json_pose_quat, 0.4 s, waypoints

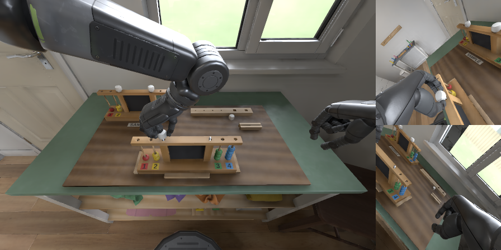R 359 -329 224, 0 1 -100, 96 27 1, 5, tips 15 32 125, 16 61 125, 6 44 74, -10 40 66, -21 39 60. L 412 74 191, 0 1 -100, -3 -100 -1, 21, tips 16 -27 124, 24 -64 125, 6 -64 125, -10 -43 56, -22 -42 51. Base. Head 0 37. Camera 159 -3 488, 69 0 -72, 0 -100 0
{"right": {"position": [0.359, -0.329, 0.224], "rotation": [0.000, 0.605, 0.796, 0.003], "gripper": 0.005, "thumb": [0.015, 0.032, 0.125], "index": [0.016, 0.061, 0.125], "middle": [0.006, 0.044, 0.074], "ring": [-0.010, 0.040, 0.066], "little": [-0.021, 0.039, 0.060]}, "left": {"position": [0.412, 0.074, 0.191], "rotation": [0.004, -1.000, 0.015, 0.001], "gripper": 0.021, "thumb": [0.016, -0.027, 0.124], "index": [0.024, -0.064, 0.125], "middle": [0.006, -0.064, 0.125], "ring": [-0.010, -0.043, 0.056], "little": [-0.022, -0.042, 0.051]}, "base": [0.000, 0.000, 0.000], "head": [-0.001, 0.647]}

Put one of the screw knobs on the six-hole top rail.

{"right": {"thumb": [0.014, 0.032, 0.125], "index": [0.015, 0.061, 0.126], "little": [-0.021, 0.039, 0.059]}, "left": {"position": [0.412, 0.074, 0.183], "gripper": 0.007, "thumb": [0.017, -0.037, 0.122], "index": [0.023, -0.060, 0.124], "middle": [0.006, -0.059, 0.123]}}
